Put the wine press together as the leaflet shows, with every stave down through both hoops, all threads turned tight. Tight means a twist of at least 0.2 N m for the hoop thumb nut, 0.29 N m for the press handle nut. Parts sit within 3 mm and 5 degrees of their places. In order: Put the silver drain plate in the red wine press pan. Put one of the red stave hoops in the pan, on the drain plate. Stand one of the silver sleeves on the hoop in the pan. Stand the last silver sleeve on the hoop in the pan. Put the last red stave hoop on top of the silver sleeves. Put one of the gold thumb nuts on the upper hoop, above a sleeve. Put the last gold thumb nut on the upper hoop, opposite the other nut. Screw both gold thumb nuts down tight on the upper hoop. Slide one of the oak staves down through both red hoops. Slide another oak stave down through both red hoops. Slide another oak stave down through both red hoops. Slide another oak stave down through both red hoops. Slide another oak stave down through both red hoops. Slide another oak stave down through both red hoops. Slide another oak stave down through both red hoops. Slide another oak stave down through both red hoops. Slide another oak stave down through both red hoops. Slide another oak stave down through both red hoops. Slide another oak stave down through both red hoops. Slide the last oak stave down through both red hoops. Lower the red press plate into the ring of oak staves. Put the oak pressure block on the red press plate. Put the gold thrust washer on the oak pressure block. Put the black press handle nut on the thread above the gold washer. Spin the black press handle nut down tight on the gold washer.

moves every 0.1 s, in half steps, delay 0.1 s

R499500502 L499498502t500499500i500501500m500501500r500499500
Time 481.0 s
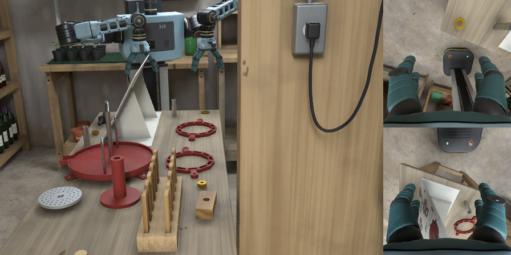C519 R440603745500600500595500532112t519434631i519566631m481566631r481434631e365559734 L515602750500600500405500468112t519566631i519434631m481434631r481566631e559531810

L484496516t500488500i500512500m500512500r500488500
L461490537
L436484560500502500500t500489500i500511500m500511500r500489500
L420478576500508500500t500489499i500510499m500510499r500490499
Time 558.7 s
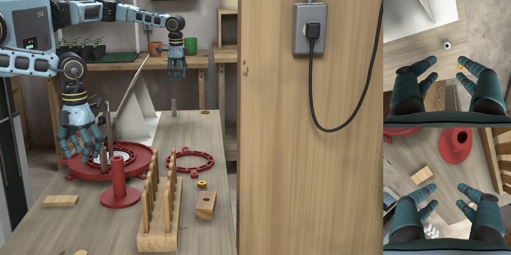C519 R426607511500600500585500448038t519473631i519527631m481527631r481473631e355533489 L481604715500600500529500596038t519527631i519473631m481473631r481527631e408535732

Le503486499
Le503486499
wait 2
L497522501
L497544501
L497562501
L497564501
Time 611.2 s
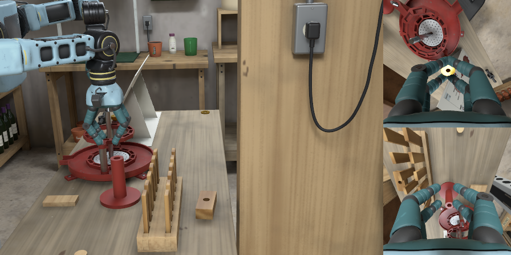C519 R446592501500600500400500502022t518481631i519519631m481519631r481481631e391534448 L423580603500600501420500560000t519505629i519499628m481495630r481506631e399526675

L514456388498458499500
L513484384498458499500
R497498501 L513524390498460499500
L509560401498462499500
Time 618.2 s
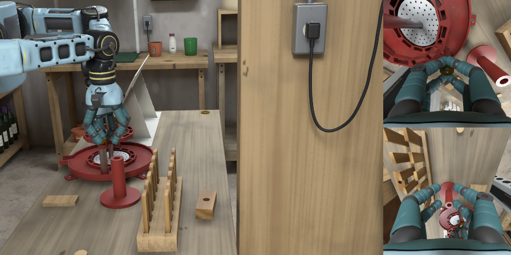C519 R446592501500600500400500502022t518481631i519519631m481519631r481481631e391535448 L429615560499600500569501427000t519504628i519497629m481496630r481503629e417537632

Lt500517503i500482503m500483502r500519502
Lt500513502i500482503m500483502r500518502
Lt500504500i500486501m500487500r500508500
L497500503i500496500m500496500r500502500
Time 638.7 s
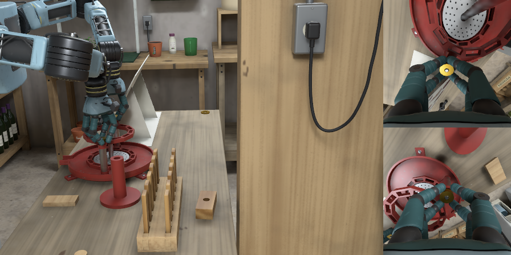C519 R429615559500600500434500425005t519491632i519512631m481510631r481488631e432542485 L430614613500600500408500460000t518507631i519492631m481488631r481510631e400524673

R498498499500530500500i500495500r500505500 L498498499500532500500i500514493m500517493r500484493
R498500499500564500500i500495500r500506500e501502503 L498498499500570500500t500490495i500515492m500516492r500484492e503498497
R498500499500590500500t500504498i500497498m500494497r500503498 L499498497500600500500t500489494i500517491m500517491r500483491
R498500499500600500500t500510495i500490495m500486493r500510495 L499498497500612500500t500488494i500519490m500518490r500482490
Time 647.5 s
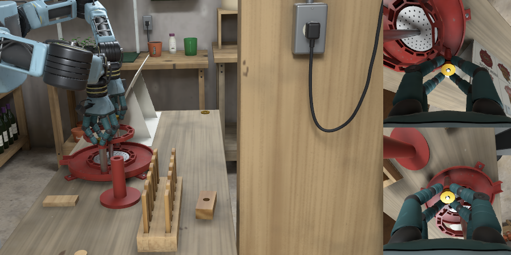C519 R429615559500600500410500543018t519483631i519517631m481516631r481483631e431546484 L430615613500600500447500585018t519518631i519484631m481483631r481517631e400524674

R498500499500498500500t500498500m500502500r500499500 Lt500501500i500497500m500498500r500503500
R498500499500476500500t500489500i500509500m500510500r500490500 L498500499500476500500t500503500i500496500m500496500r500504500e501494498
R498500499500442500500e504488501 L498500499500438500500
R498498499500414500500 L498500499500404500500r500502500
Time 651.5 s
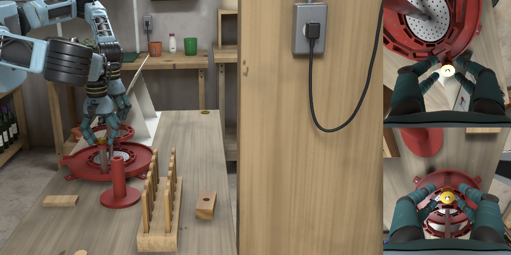C519 R429615559500600500401500486036t518474631i519526631m481526631r481474631e431543485 L430615613500600500407500537028t518522631i519478631m481478631r481522631e400524673

R498500499498396499500t500505500i500494500m500495500r500505500e505484504 L497500501500384500500t500495500i500505500m500505500r500495500
R498498499498402499500t500505500i500495500m500495500r500505500 L498498499500392500500i500505500m500505500r500495500
R497500501500432500500t500505500i500495500m500495500r500505500 L498498499500424500500t500496500i500505500m500505500r500495500
R497498501t500505500i500495500m500495500r500505500 Lt500495500i500505500m500505500r500495500
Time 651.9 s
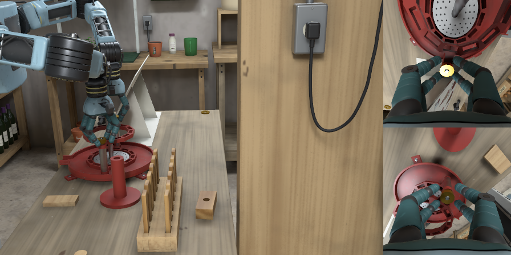C519 R429615559500600500428500431023t518480631i519520631m481521631r481479631e432541486 L430615613500600500405500469017t518516631i519484631m481484631r481516631e400524673

Rt500505500i500495500m500495500r500505500 Li500505500m500505500r500495500
Rt500505500i500495500m500495500r500505500 Lt500495500i500505500m500505500r500495500
Rt500505500i500495500m500495500r500505500 Lt500495500i500505500m500501500r500495500
Rt500505500i500495500m500495500r500505500 Lt500495500i500505500r500499500
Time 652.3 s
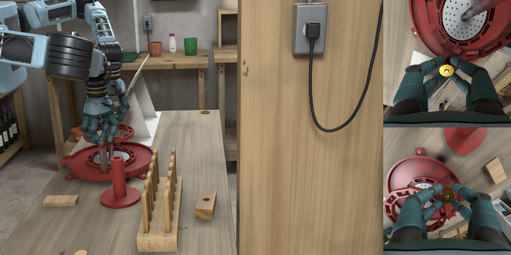C519 R429615560500600500434500425012t518486631i519515631m481515631r481485631e432541486 L430615613500600500408500460006t518511631i519489631m481488632r481512632e400524674

Rt500505500i500495500m500495500r500505500 Lt500495500i500505500
Rt500505500i500495500m500495500r500505500 Lt500495500i500505500
R498500499500512500500t500505500i500495500m500495500r500505500 L498500499501514498500t500498499i500505498m500507498r500492497
R498500499500546500500t501500500i500494500m500495500r500505500 L498500499501550498500t500495497i500509495m500513495r500487495e501494498
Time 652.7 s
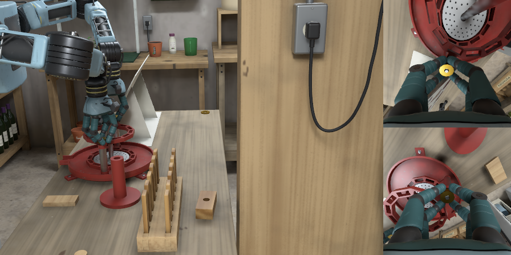C519 R429615560500600500433500426002t518491631i519510631m481510631r481490631e432541486 L430615613500600500408500461000t518507631i519493632m481487631r481512632e400524674

R498500499500578500500t500499500m500500499r500505500 L498500499500586500500t500492495i500514492m500516493r500483492
R498500499500598500500t500506498i500493497m500493497r500506498 L498498499500608500500i500514492m500515493r500484492
R498500499500602500500t500512495i500486492m500484492r500513493 L499498497500614500500t500491495i500515491m500515492r500483491e500498500
R498500499500604500500t500517492i500480487m500477488r500519488 L499498497500616500500t500490494i500517490m500516491r500482490
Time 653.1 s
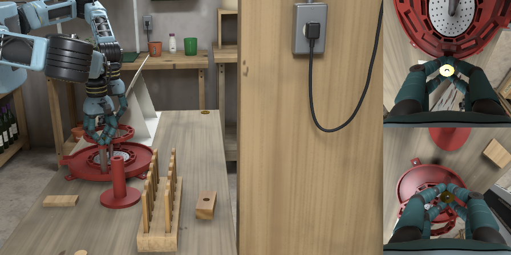C519 R429615560500600500407500464000t519492631i519506631m481509631r481494631e431543485 L430615613500600500401500511000t519506630i519494630m481493630r481507630e400524674

R498498499500604500500i500480488e499506497 L499498497500616500500i500518490m500517491r500481490
R498498499500604500500m500483491r500516491 L499496497500616500500
R498496499500590500500t499509495i500484491m500485492r500514492 L497496497500602500500t500491495i500516491m500514492r500483491
R498496499500558500500t499501498i500493495m500495496r500505496 L497496497500566500500t499498498i500507495m500504497r500495496
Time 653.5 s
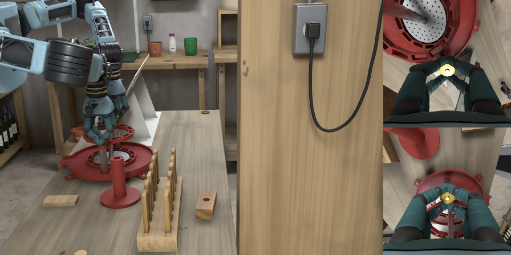C519 R429615560500600500404500526000t520498629i519504630m481503629r481497629e431545485 L430615613500600500432500573000t519505629i519494630m481497628r481503629e400524674

Rt499490501i500507500m500508500r500491501 Lt499508501i500494500m500491502r500508501
Rt499484502i500514501m500514501r500485502 Lt499512502i500488501m500485503r500515502
Rt499484503i500515502m500515503r500483503 Lt499513502i500488502m500484504r500516503
Rt499487501i500514501m500514502r500485502 Lt500510502i500490502r500515503
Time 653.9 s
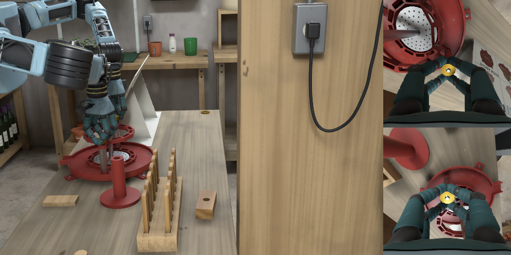C519 R429615560500600500410500543008t519487630i519511630m481511630r481489630e431545484 L430615613500600500448500586009t519514630i519488630m481488630r481510629e400524674

Rt500496501i500507501m500507501r500494501 L496500501t500504501i500496501m500495501r500511502
R498500499t500501500i500501500m500502500r500499500 Lt501500500m500499500r500503500
R498500499500486500500t500492500i500509500m500509500r500491500 L498500499500484500500t500504500i500494500m500495500r500504500e505496493
R498500499500454500500m500509500 L498500499500448500500
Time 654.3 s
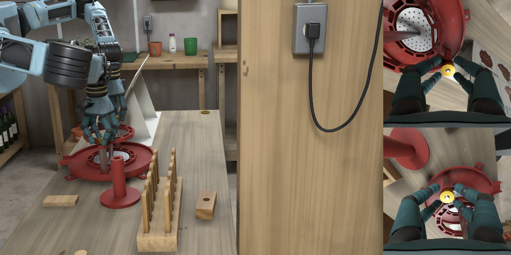C519 R429615560500600500410500543023t519481631i519520631m481520631r481480631e431545485 L430615613500600500448500585022t519520631i519482631m481481631r481522631e400524674

R498500499501422498500 L498498499500412500500
R498500499501404498500 L497500501500392500500e501500498
R498498499500398500500t500505500i500495500m500495500r500505500 L497498501500386500500t500494500i500506500m500506500r500494500
R498498499500396500500t500505500i500495500m500495500r500505500 L498498499500386500500i500506500r500494500
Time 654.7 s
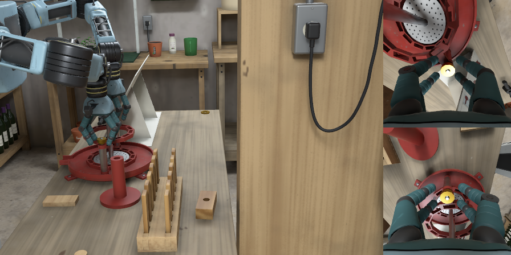C519 R429615559500600500400500498041t518472631i519528631m481529631r481471631e431544485 L430615613500600500412500548031t519524632i519476631m481477631r481524631e400524673

R498498499500396500500t500505500i500495500m500495500r500505500e504482506 L498498499500384500500t500494500
R498500499500396500500t500505500i500495500m500495500r500505500 L498500499500384500500t500494500i500506500m500506500r500494500
R498498499500410500500t500505500i500495500m500495500r500505500 L497500501500400500500t500494500i500506500m500506500r500494500e501496498
R498500499501442498500t500505500i500495500m500495500r500505500 L497500501501436498500t500494500i500506500m500506500r500494500
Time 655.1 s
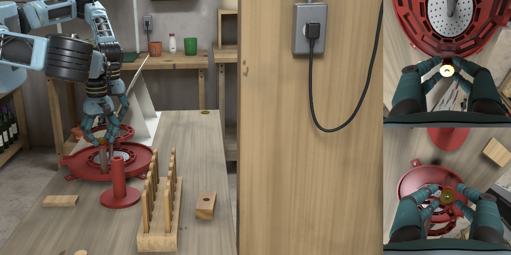C519 R429615559500600500421500438028t518478631i519522631m481522631r481477631e432541485 L430615613500600500402500479016t519516632i519483631m481484632r481517631e400524674

Rt500505500i500495500m500495500r500505500 L498498499t500494500i500506500m500506500r500494500
Rt500505500i500495500m500495500r500505500 Lt500494500i500506500m500506500r500494500
Rt500505500i500495500m500495500r500505500 L498498499500500500500t500494500i500506500m500501500r500494500
Rt500505500i500495500m500495500r500505500 Lt500495500i500506500m500501499r500499500
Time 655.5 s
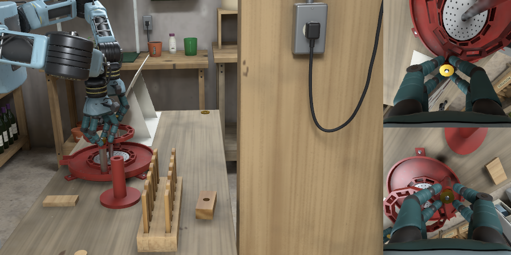C519 R429615559500600501434501425016t518484631i519517631m481517631r481483631e432541485 L430615613500600500408500460002t519509632i519490632m481488632r481511632e400523673

Rt500505500i500495500m500495500r500505500 Lt500497498i500504498m500507497r500495497
Rt500505500i500495500m500495500r500505500 Lt500494496i500510495m500514494r500488494
Rt500505500i500495500m500495500r500505500 Lt500491495i500514492m500519492r500483492
R498498499500522500500t500505500i500495500m500495500r500505500 L499498497500526500500r500485493
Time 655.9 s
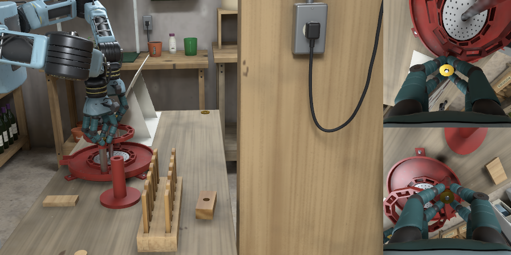C519 R429615559500600501434501425005t518490631i519511631m481511631r481489631e432541485 L430615613500600500408500460000t519506630i519493631m481491631r481508630e400523673

R498498499500556500500t500505500i500495500m500497500r500506500 L499498497500564500500t500490495i500515492m500516492r500486493
R498498499500586500500t500500499i500495500m500500499r500506500 L497498497500596500500t500489495i500517491m500517491r500484492
R498500499500600500500t500505497i500494497m500492496r500506497 L497498497500610500500t499488494i500519490m500519490r500482491e500500500
R496500499500604500500t500509495i500487493m500484493r500513493 L497498497500616500500
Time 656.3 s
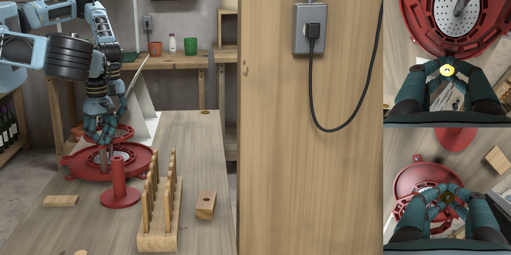C519 R429615560501600500412501453000t519492632i519507632m481511632r481493632e432543485 L430615614500600500400500498000t519504630i519494630m481494630r481506630e400524674

R496500499500604500500t500516492i500480488m500477488r500519488e499508497 L497498497500618500500i500517490r500482490
R498498499500604500500m500479489r500519489 L497498497500618500500
R498496499500604500500t500511495 L497498497500616500500
R498496499500582500500t499507496i500486492m500487493r500512493 L497498497500592500500t499494497i500514492m500515492r500485492e505500493
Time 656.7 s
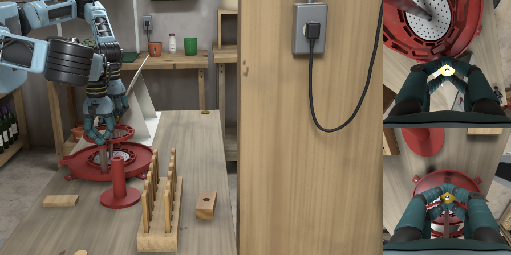C519 R429615560500600500401500515000t520498629i519504630m481503629r481498629e431545485 L430615613500600500424500565000t519502629i519496630m481495630r481506630e400524674

R498496499500548500500t499497500i500498497m500499498r500501498 L497498497500552500500t499503500i500502497m500504497r500496497
Rt499487502i500510501m500511501r500488501 Lt499513501i500490501m500491500r500508500
Rt499484502i500514502m500515502r500485502 Lt499515502i500485502m500487501r500511501
Rt499484502i500515502m500516502r500483502 Lt500516502i500484502m500486501r500512501
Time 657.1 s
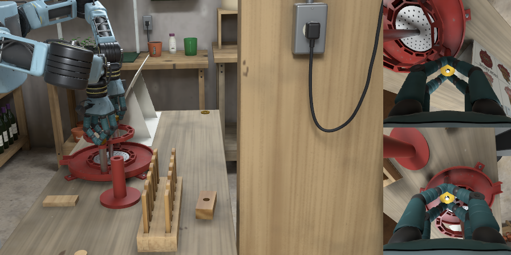C519 R429615560500600500410500543000t519492630i519507629m481507629r481494629e431545485 L430615613500600500448500585000t519508629i519493629m481492630r481509630e400523673

Rt499491501i500513502m500513502r500487502 Lt500511501r500511501
Rt500498501i500506501m500505501r500495501 Lt500503501i500496501m500497501r500508501
R498500499t500499500i500503500m500502500r500498500 Lt500501500i500497500m500498500r500504500
R498500499500478500500t500491500i500509500m500509500r500491500 L500498500500476500500t500503500i500495500m500495500r500504500
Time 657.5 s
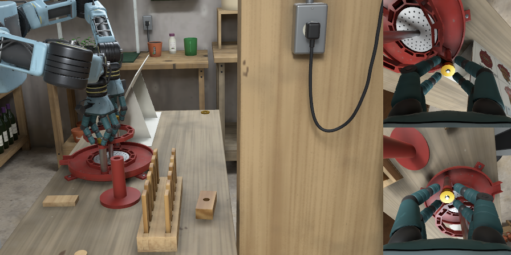C519 R429615560500600500410500543024t518480631i519521632m481520631r481480631e431545485 L430615613500600500447500585024t519521631i519481631m481481631r481521631e400523673

R498500499500442500500 L498498499500438500500
R498500499500412500500 L498498499500404500500e500498500
R498500499500400500500t500500499i500500499m500500499r500499500 L497500501500390500500t500499500i500501500m500501500r500499500
R498498499500398500500t500505500i500494500m500495500r500505500e504484501 L497500501500386500500t500495500i500505500m500505500r500495500
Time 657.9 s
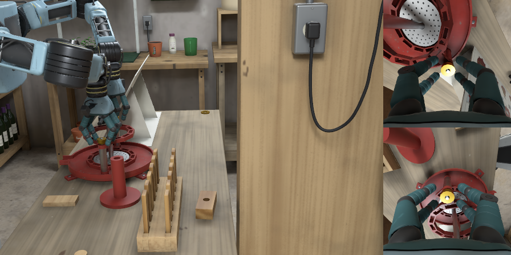C519 R429615559500600500400500508041t518472631i519528632m481528631r481472631e431544485 L430615613500600500419500558031t519524631i519476631m481476631r481524631e400523673

R498498499500396500500i500494500m500495500 L498498499500384500500i500505500
R498498499500396500500t500504500i500495500m500495500r500505500 L498498499500384500500t500495500i500505500m500505500r500495500
R498498499500396500500t500505500i500494500m500495500r500505500 L498498499500386500500t500495500i500505500m500505500r500495500e500498500
R498500499500420500500t500505500i500494500m500495500r500505500 L497500501500410500500t500495500m500505500r500495500
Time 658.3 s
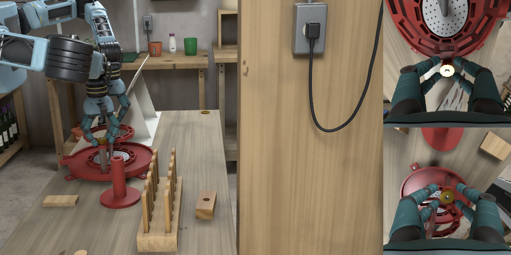C519 R429615559500600500415500447030t518477631i519523631m481523631r481477631e432542485 L430615613500600500400500491021t519518631i519481631m481481631r481519631e400524674

R498500499501454498500t500505500i500494500m500495500r500505500 L498500499500448500500t500495500i500504500m500505500r500495500
Rt500505500i500494500m500495500r500505500 Lt500495500i500504500m500505500r500495500
Rt500505500i500494500m500495500r500505500 Lt500495500i500504500m500505500r500495500
R498498499500500500500t500505500i500494500m500495500r500505500 Lt500495500i500504500m500505500r500495500
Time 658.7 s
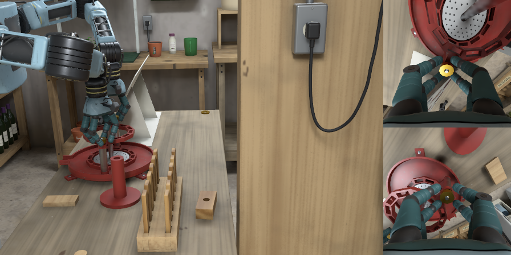C519 R429615559501600500434500425017t518483631i519516631m481518631r481483631e432541485 L430615613500600500408500460010t519512631i519486631m481487631r481513631e400524673

Rt500505500i500494500m500495500r500505500 Lt500495500i500504500m500499500r500498500
Rt500505500i500494500m500495500r500505500 Lt500495500i500504500m500499500r500501500
Rt500505500i500494500m500495500r500505500 Lt500496500i500504500
R498500499500504500500t500505500i500494500m500495500r500505500 L498498499501504498500i500504500
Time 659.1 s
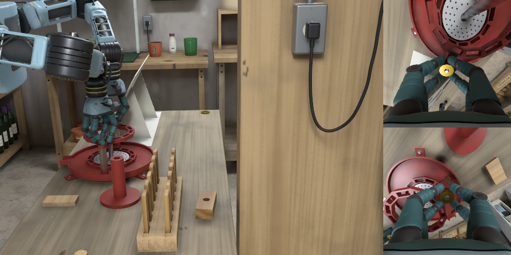C519 R429615559500600500434500425004t518489631i519509631m481512631r481488631e432541485 L430615613500600500408500460000t519506631i519490631m481487632r481512631e400524673

R498500499500532500500t500505500m500495500r500505500 L498498499501536498500i500505500
R498500499500566500500t500503500m500500499r500506500e500502500 L498498499500574500500t500498499i500502499m500504499r500497499
R498500499500592500500t500502499i500495498m500496498r500504498 L498500499500602500500t500494497i500508496m500510496r500490496
R498500499500602500500t500507496i500488493m500488494r500511494 L498500499500612500500t500489494i500514492m500516493r500484493e504500495
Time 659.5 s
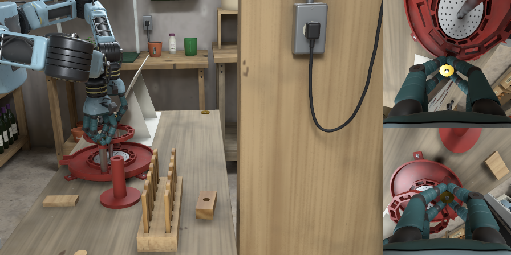C519 R429615559500600500417500444000t518492632i519506632m481511631r481492632e432542485 L430615613500600500401500487000t519506631i519492631m481488631r481512631e400524674

R498500499500604500500t500512494i500481489m500480491r500518490 L498500499500614500500t500486493i500519489m500520490r500480490
R498500499500604500500t500514492i500478487m500478489r500519489 L497498497500616500500i500520489m500518491r500482491
R498498499500604500500t500513493i500479488 L497498497500616500500e501496498
R498498499502600501500m500485492r500514492 L497496497500612500500i500517491m500515492
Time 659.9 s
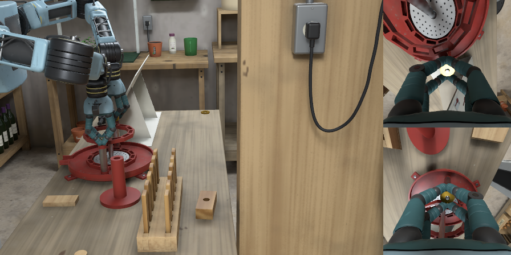C519 R429615560500600499400500504000t519496629i519503630m481504629r481498629e431544485 L430615613500600500416500554000t519502630i519495630m481494629r481506629e400524674

R498496499503572499500t499505497i500488493m500490494r500508495 L497496497500580500500t499494496i500512494m500510495r500490495
Rt499495501i500502498m500503500r500496500 Lt499506499i500499498m500499499r500501499
R498498499500512500500t499487502i500513500m500513501r500486502 Lt499515501i500489501m500490502r500510502
Rt499485502i500516501m500515502r500484502 L497498497500502500500t499516502i500486502m500488502r500511502
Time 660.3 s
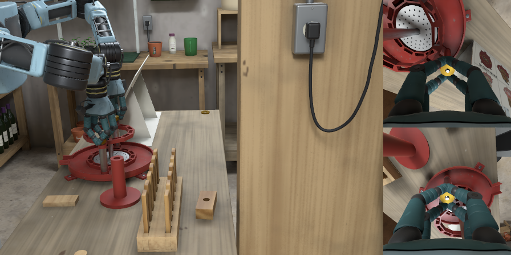C519 R429615560500600500410500543000t519495629i519503630m481505629r481496629e431546484 L430615613500600500447500585000t519504629i519495629m481493629r481508629e400524673

Rt499486502i500517501m500515502r500483502 L496498499t500515502i500486502m500488502r500511502
Rt500494501i500513501m500512502r500490502 Lt500507501i500493501m500493501r500509501
Rt500499501i500504501m500503501r500497501 Lt500501500i500498500m500498500r500504500
R498498499500494500500t500495500i500506500m500506500r500495500 L500500500500496500500t500504500i500495500m500495500r500506500
